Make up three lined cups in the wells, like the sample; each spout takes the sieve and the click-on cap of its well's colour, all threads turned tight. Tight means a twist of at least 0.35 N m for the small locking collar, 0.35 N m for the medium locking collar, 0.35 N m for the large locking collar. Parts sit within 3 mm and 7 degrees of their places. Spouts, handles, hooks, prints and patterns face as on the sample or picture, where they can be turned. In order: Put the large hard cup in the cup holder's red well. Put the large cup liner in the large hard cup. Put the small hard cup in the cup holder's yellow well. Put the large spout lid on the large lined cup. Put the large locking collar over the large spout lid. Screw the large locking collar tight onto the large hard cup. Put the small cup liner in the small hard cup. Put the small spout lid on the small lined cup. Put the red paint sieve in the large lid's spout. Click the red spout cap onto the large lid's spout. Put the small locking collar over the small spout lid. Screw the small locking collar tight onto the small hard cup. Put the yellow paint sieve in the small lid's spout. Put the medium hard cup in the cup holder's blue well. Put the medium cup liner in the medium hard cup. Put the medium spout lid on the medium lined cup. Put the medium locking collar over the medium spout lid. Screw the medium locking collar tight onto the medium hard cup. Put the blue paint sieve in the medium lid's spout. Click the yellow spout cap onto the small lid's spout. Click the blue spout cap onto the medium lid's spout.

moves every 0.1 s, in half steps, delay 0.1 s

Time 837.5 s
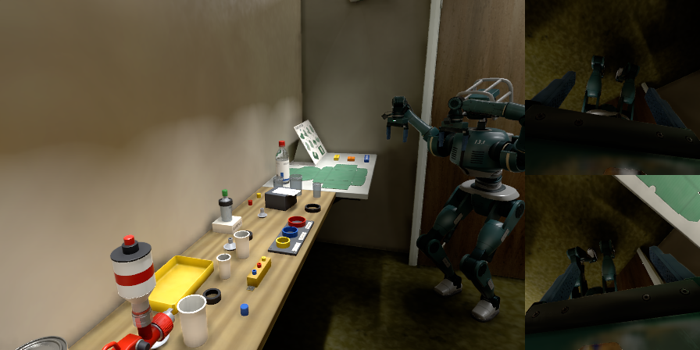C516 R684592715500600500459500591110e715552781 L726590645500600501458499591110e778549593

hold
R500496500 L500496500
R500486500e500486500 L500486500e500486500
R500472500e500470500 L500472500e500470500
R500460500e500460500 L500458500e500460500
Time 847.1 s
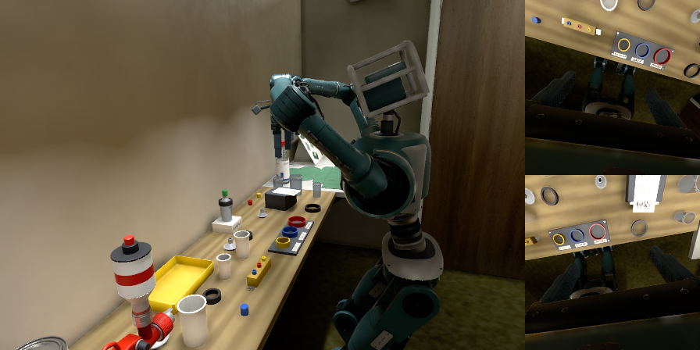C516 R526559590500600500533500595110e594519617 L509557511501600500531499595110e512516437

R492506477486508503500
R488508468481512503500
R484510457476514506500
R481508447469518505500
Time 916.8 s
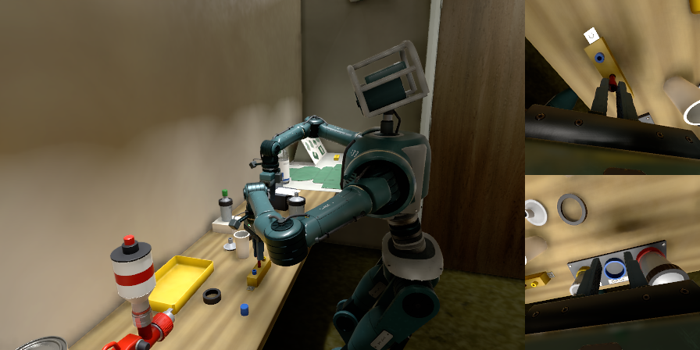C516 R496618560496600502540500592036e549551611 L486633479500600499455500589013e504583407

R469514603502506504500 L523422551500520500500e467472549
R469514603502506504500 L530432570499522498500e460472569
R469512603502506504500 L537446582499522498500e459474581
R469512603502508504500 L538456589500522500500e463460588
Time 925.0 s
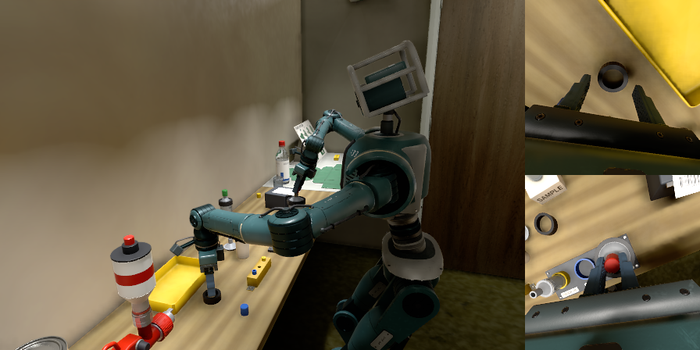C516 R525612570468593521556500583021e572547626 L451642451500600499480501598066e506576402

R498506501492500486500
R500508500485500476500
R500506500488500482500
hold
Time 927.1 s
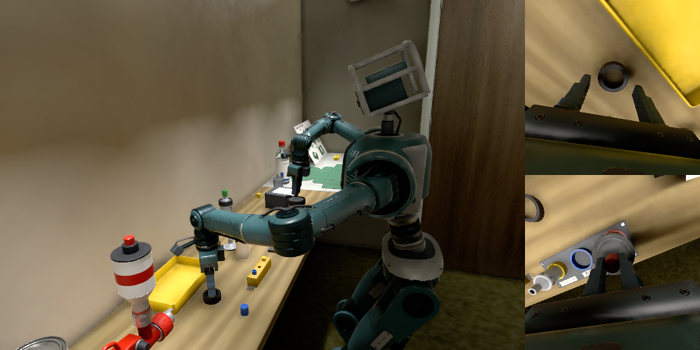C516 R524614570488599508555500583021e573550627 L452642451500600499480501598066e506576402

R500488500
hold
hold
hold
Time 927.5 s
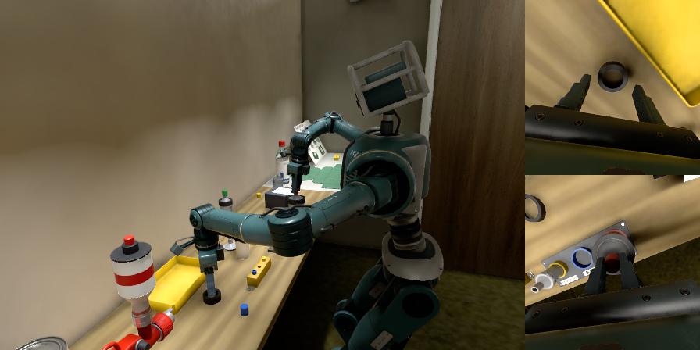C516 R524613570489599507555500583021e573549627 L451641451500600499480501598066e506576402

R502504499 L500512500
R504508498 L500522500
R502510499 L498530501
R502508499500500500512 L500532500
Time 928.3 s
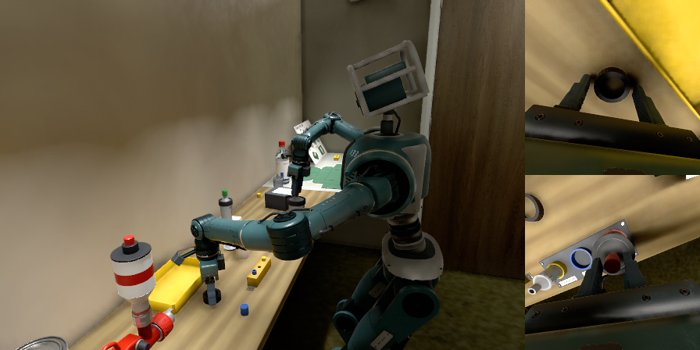C516 R525614570488599508556500583033e573550627 L451649451500600499479501598066e506578403

R500490500
R502478499500498500500
R503468494498496496500
R508466485495492491500e498478492
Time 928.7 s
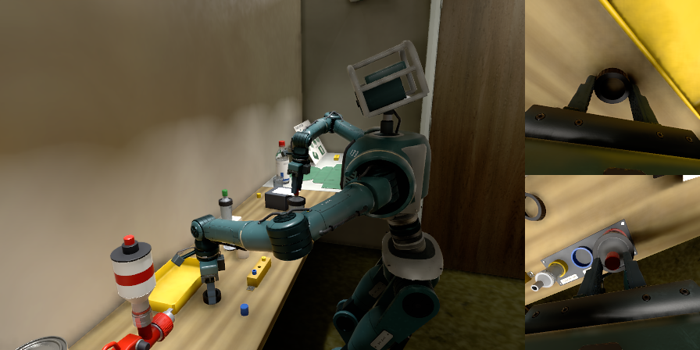C516 R525611570489599507555500584033e574549627 L451649451500600499479501598052e506578403

R511484460492484493500 L500500500500500500496
R513512434487478498527
R505538416487474505500 L500492500
R496552407487472514500 L500480500500498500500
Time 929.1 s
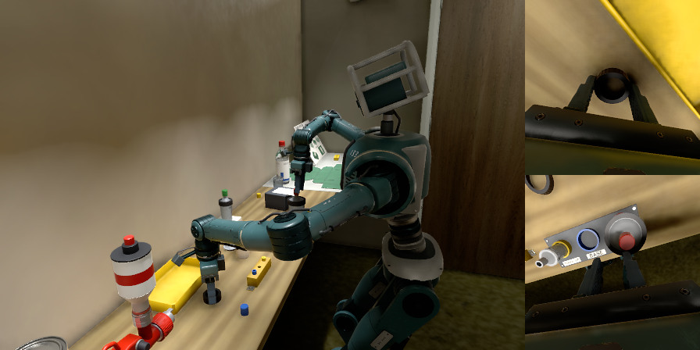C516 R527610559491600499543505590038e570547625 L451649451500600499479501598052e506578403

R484562406486470521500 L500462500502488499500e502480495
R475564411488468529500 L502444499501472497500
R469566417489466540500 L504422503502448495500
R467564425491466548500 L507408510501428493500
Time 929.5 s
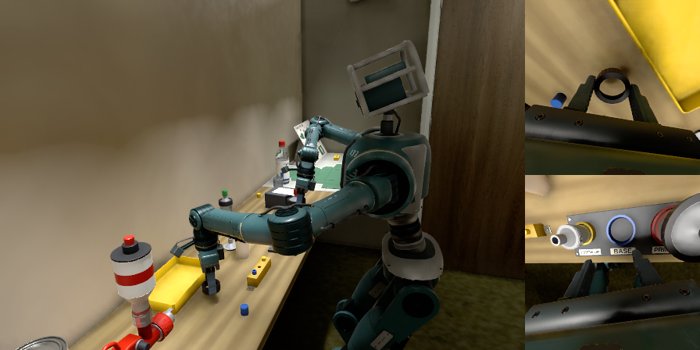C516 R523624539476596487519518597060e557553618 L452639451501600500464500593052e506575402

R468554440495468550500e463556477 L515400519501416493500
R474542455499472553500e474564480 L524400532500410491500
R484534470501476556500e488572490 L536408546499408489500e493484508
R489526483503480557500 L546422561497408490500e487472518
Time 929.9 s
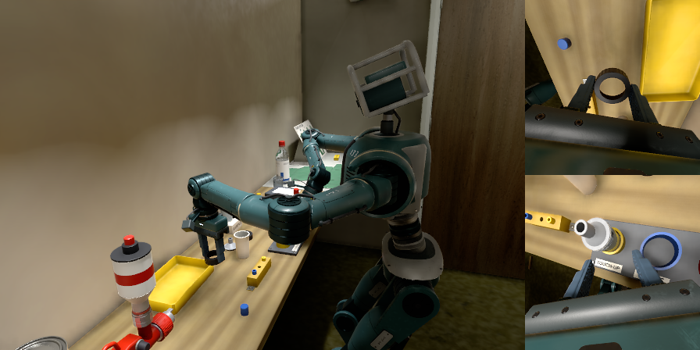C516 R517635527446581476489521597060e548566612 L455618457506600503416503554052e505569402

R495516491503486557500 L558442575494408489500e486468521
R501508497502492555500 L564460582494408489500
R504504500502496551500 L567478587493406488500
R505498502501502549500e520578496 L568488589493406488500
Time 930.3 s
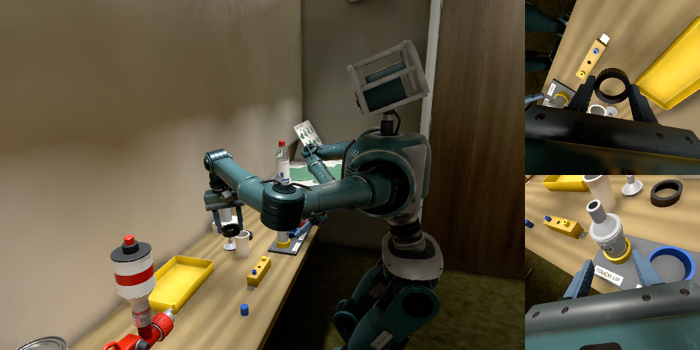C516 R517638526421554472473510596060e549582611 L468606473511599505401511488052e502564407

R504494503500504543500e530578497 L570496589493406488500
R503494505500506538500e538572500 L570500589492406486500
R503492505498508535500e538564500 L569502590490406485500
R499494503497506529500e535554497 L569504590488408486500
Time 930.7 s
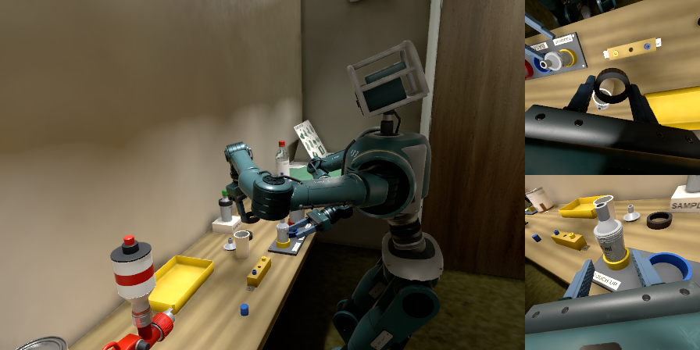C516 R518638526407527475474501597060e555599611 L483605493516598508434516426052e497562417

R486498499498504517500e526538498 L568510589487408484500
R472500494498502510500 L569516588487408484500
R464504492 L565532583485408485500
R460506489 L559548577484412483500e486502564
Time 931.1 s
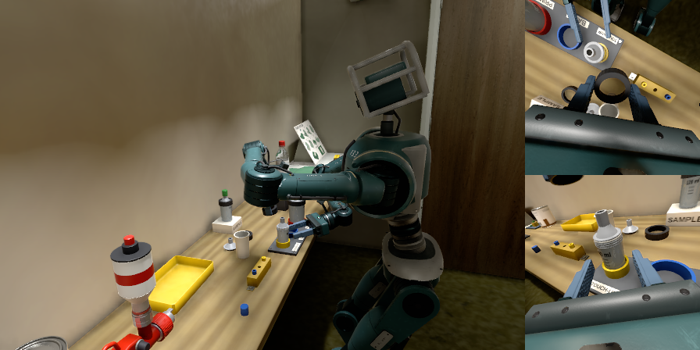C516 R514637526404515477477499597060e560607610 L498608512521597510497511401052e492559431

R464504492 L543560554488430486500e491508548
R471504493 L524564532491450491500e494518528
R481504494 L512552514494470494500
R489502497 L503534505
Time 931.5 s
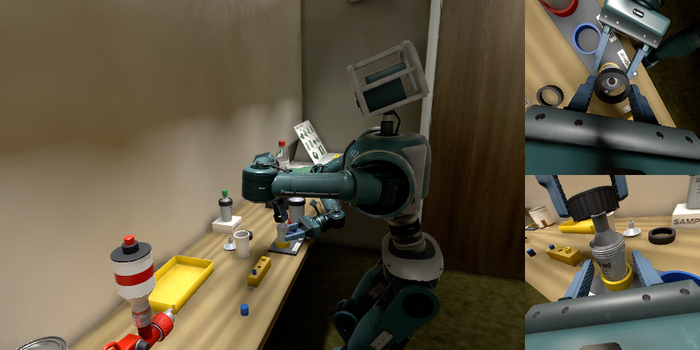C516 R507639524404515477477499597060e557606608 L507621523524596511543500410052e490561442

hold
R498500501 L499504498
L499500498
R500500500
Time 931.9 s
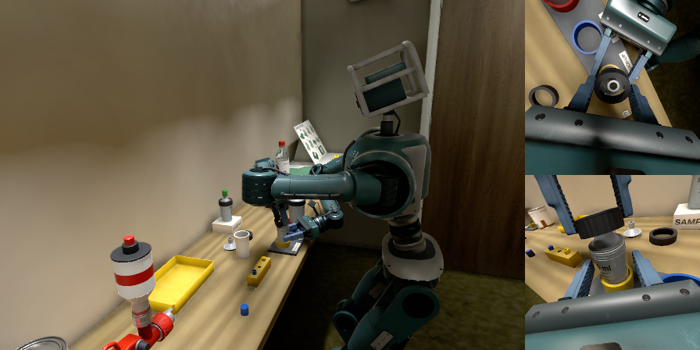C516 R506639524404515477477499597060e556606607 L507624523525596512545499411052e490563442

hold
L498506501
L497512499
L499514498
L500510500
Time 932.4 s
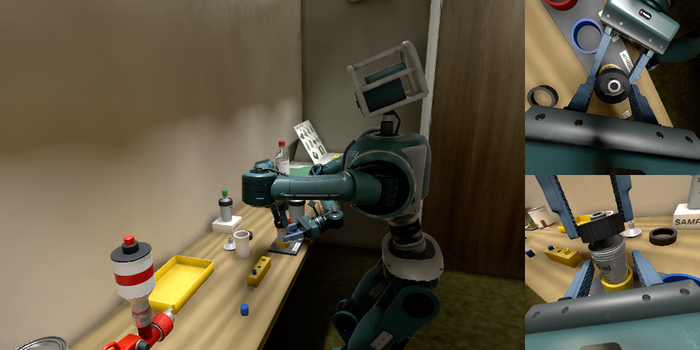C516 R506639524404515477477499597060e556606607 L506626523525596512545499411052e490564442

L504506503
L507504505
L506506503501500502500
L505508502498500505500
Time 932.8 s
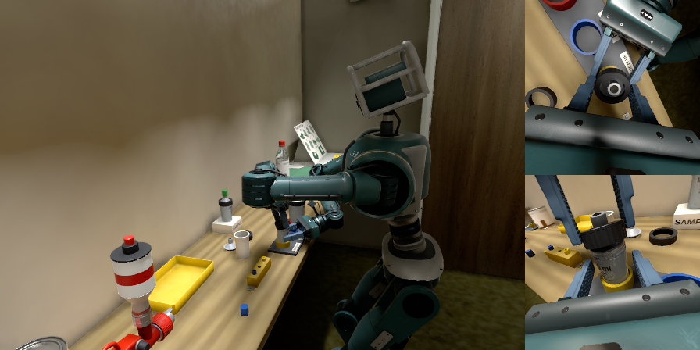C516 R506639524404515477477499597060e556606607 L507627524524596512545499411052e490565443

L503508501490498519500
L498506501485500531500
L497502499490500524500
L499502498496500509500
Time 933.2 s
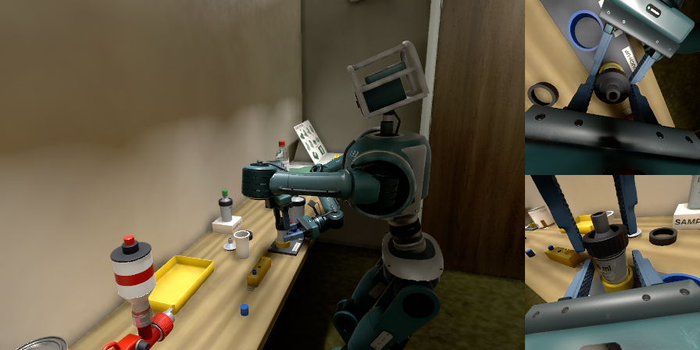C516 R506639524404515477477499597060e556606607 L507628524509599505545500411052e490561448

hold
hold
L500502500495500507500
R500500500500502500472 L500506500492500515500
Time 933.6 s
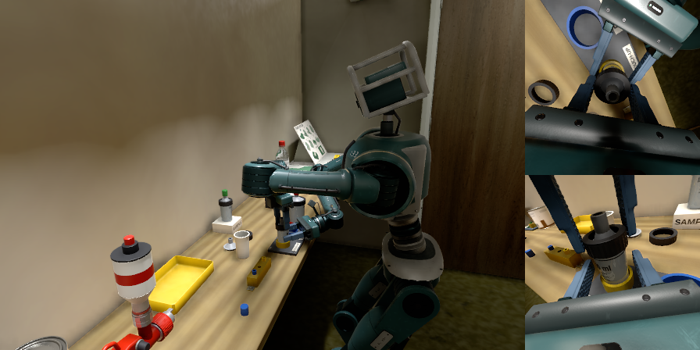C516 R506639524404515477477499597060e556606607 L507629524507600503546500411052e490560449

L500506500495500512500
L500506500
L497508499498500501500
L500510500498504501500
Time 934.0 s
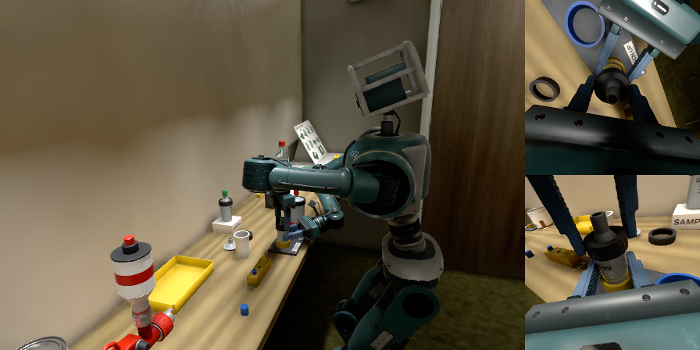C516 R506639524404515478478499598042e556606607 L507629524500600500546500411052e490559452

L499510498500528500500
L499510498500558500500
L500510500500582500500
L500510500500596500500
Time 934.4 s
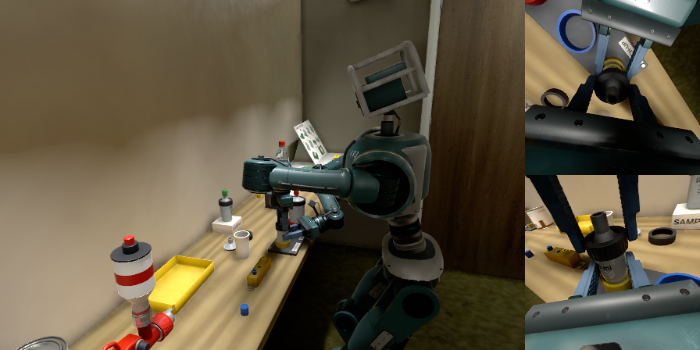C516 R506639524404516478478499598041e556606607 L507629524500600500519500402052e490559453

L500510500500604500500
L500510500500606500500
L500510500502606499500e500502500
L500508500501606497500e499506498
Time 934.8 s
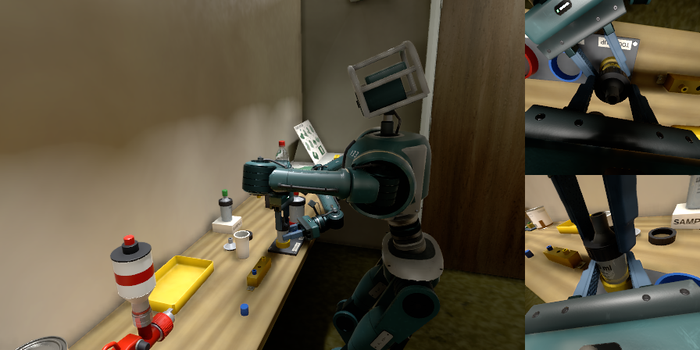C516 R506639524404516478478499598042e556606607 L507629523500600499445499416052e490560453

L500508500501606497500e499508498
L500508500502606499500
L502506499502608499500
L502506499500608500500
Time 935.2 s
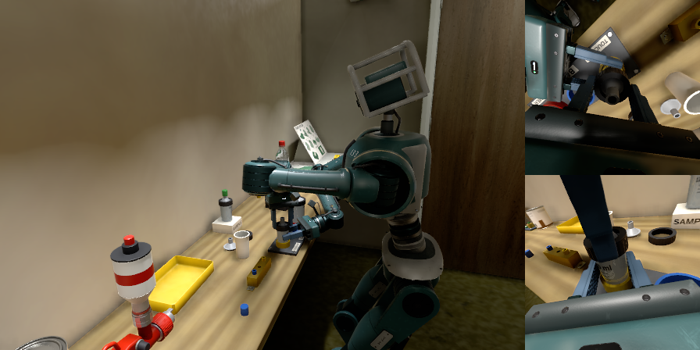C516 R506639524404516478478499598042e556606607 L507630523500600500402500479052e490560452

L500504500499608498500
L500504500499606498500
L500504500499606498500
L500504500499606498500
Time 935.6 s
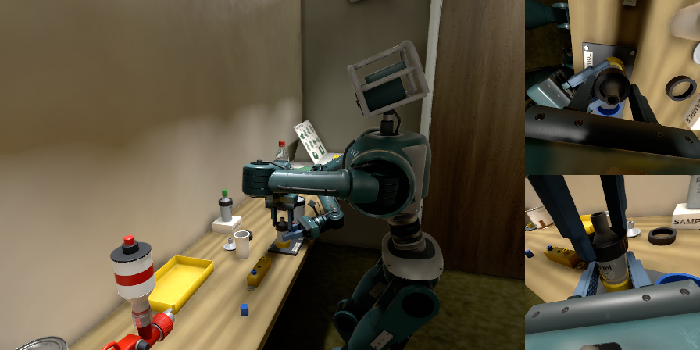C516 R506639524404516478478499598042e556606607 L507630523500600499416500555052e490562452

L500504500501606497500e500502500
L500504500502606499500
L500504500500606500500
L500504500500606500500
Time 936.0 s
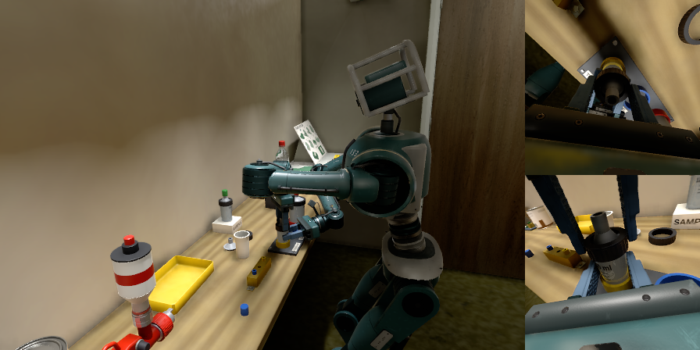C516 R506639524404516478478499597042e556606607 L507630523500600500479500598052e490562452

L500504500499608498500
L500504500500608500500
L500504500502606499500
L500504500501606497500
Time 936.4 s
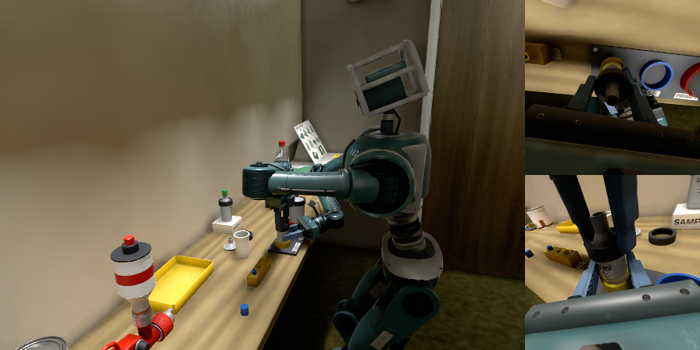C516 R506639524404516478478499597042e556606607 L507630523500600499555501584052e490563452

L500504500499602498500e500498500
L501504502500596500500
L500504500502582499500
L500504500502566499500
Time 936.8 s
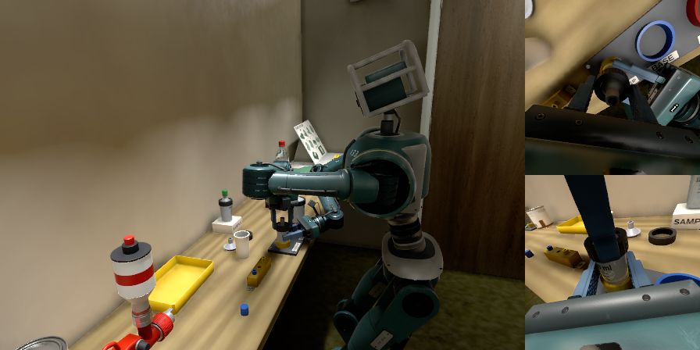C516 R506639524404516478478499598042e556606607 L507630524500600499597501526052e490563452

L500504500500538500500
L500502500499514498500
hold
hold
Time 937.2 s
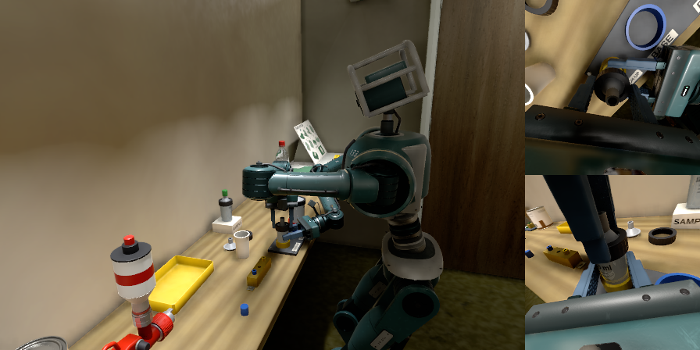C516 R506639524404516478478499598042e556606607 L507630524500600499600500503052e490563452

L502502499500500500510
hold
L500502500
hold
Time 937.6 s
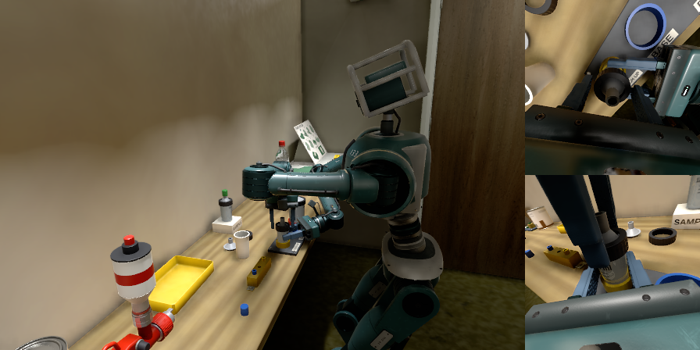C516 R506639524404515478478499597042e556606607 L507630523500600500600500503062e490564452

L500500500502494499500
L500500500502470499500
L500500500500442500500
L500500500500418500500
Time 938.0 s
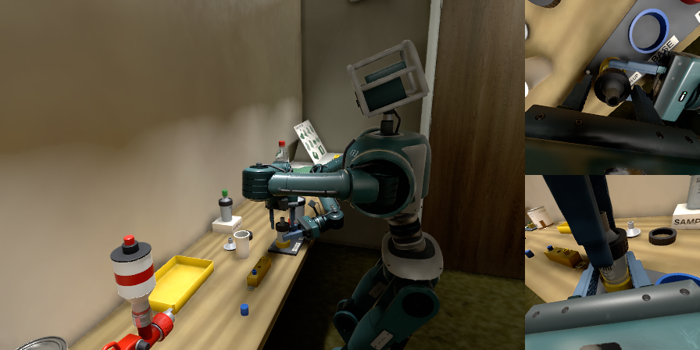C516 R506639524404515478478499597042e556606607 L507630524500600500598500518062e490564452

L500500500500402500500e501492502
L500500500500396500500
L500500500500394500500
L500500500500394500500
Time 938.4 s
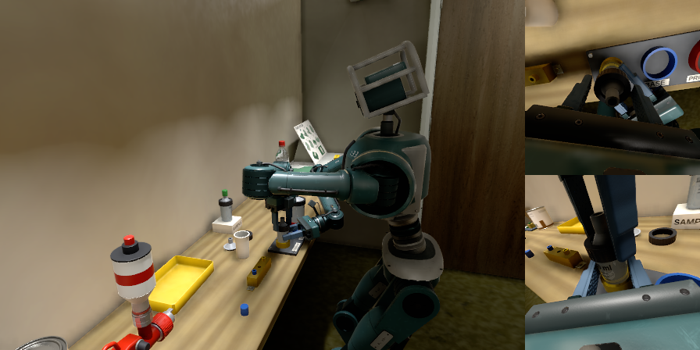C516 R506639524404515478478499597042e556606607 L507630524500600500562500579062e490563452

L500500500500392500500
L500500500500392500500
L500500500500392500500
L500500500502392499500e501496502
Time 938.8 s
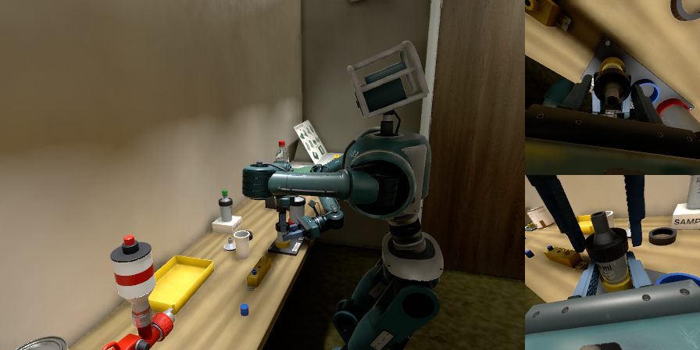C516 R506639524404515478478499597042e556606607 L507630523500600499485501599062e490563452

L500500500502394499500
L500500500500394500500
L500502500500392500500
L500500500500392500500e501492502
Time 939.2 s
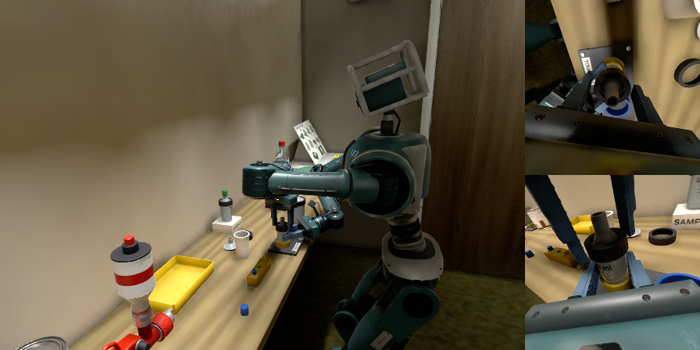C516 R506639524404515478478499597042e556606607 L507630524500600500419500558062e490563452

L500500500500392500500
L500500500500392500500
L500500500500394500500
L500500500500392500500
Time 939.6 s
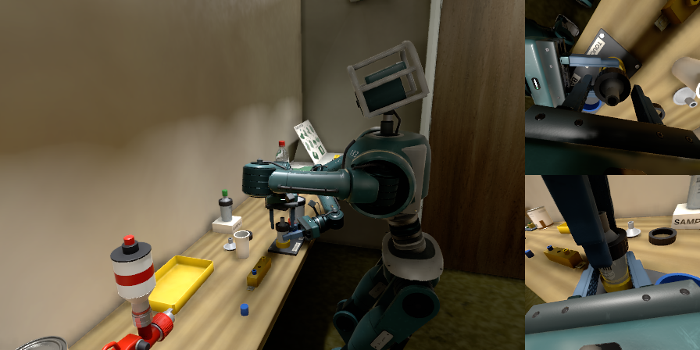C516 R506639524404515478478499597042e556606607 L507630524500600500402500482062e490562452

L500500500500392500500
L500500500500392500500e501490502
L500500500500392500500
L500500500500392500500
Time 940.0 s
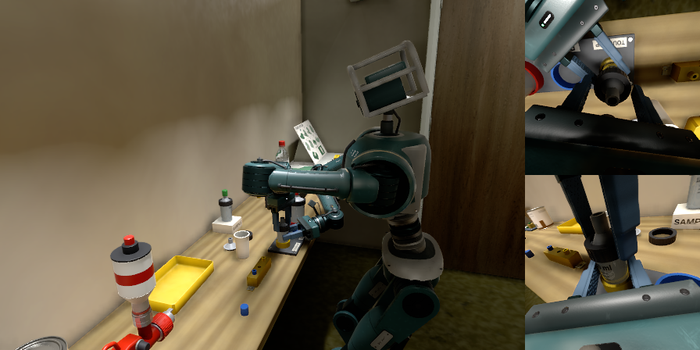C516 R506639524404516478478499597042e556606607 L507630524500600500446500416062e490561452

L500500500500394500500
L500500500500392500500
L500500500500394500500
L500500500500398500500e502488504
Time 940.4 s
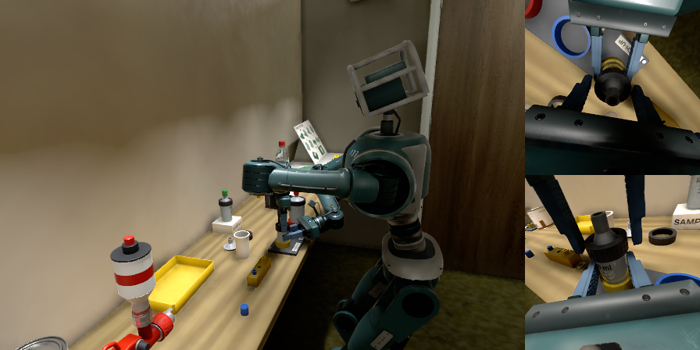C516 R506639524404515478478499597042e556606607 L507630524500600500523500403062e490560452

L500500500500404500500
L502500499500416500500
L500500500500434500500
L500500500500462500500
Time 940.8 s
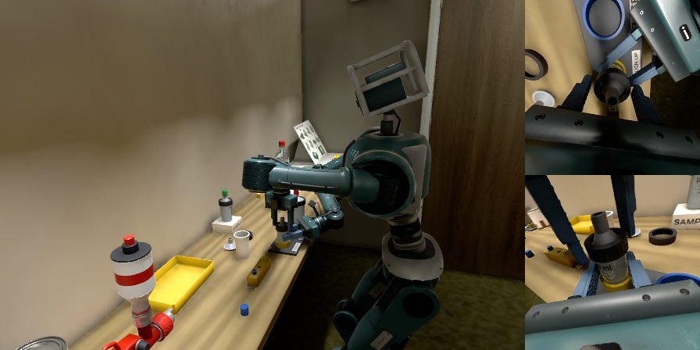C516 R506639524404515478478499597042e556606607 L507630524500600500578500438062e490559453

L500500500
L500500500500498500500
hold
hold
L500500500500500500485
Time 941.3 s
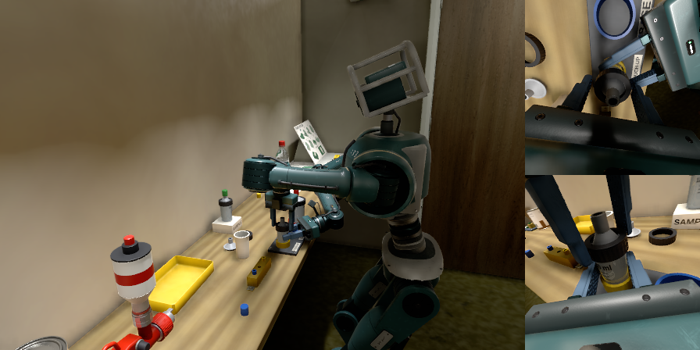C516 R506639524404515478478499597042e556606607 L507630524500600500585500447062e490558453

hold
hold
hold
L500500500500506500500
L500500500500528500494
